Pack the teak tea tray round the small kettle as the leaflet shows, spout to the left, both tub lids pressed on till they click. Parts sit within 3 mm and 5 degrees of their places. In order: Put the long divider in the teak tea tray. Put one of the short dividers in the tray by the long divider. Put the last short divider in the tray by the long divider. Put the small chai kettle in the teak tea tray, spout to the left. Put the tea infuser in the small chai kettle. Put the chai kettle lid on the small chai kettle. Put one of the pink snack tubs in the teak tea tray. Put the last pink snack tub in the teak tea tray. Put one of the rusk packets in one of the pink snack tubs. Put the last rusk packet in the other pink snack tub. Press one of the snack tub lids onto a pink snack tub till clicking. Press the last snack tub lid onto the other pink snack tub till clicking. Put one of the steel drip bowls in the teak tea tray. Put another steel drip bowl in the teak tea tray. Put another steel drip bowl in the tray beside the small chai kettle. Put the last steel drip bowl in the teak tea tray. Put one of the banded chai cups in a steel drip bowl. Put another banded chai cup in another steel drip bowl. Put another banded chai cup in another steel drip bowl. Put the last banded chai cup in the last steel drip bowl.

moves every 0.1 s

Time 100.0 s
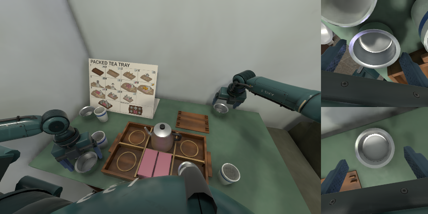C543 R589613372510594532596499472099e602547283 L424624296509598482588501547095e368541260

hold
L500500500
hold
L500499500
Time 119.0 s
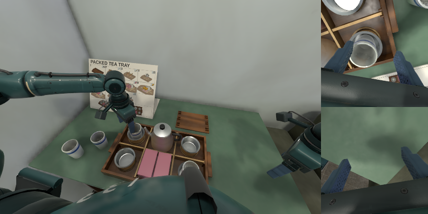C543 R592597284500600500584500554090e633537222 L459605328496600496429500571077e393538306

L442497488494503507500
L442500488494502507500
L446501488494502506500
L458501491495502505500
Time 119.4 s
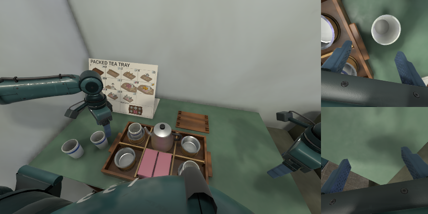C543 R592597284500600500584500554090e633537222 L436604323488598488432501573078e381538292

L472501494497501504500
R501500500 L486500497
L495500499499500501500
hold
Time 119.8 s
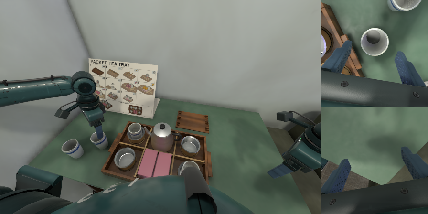C543 R592597284500600500584500554090e633537222 L431604322485598486432500573078e378539288

hold
L497514497500500500494
L494528494
L494531495
